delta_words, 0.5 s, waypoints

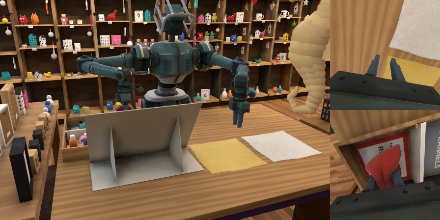R -211 479 1308, -1 100 0, 29 0 -96, 31. L 348 489 1189, -1 100 0, 30 0 -95, 30. Base. Camera 560, 0 33 94, 100 1 0

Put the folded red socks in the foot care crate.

R down 29 tipaway 0 close 1
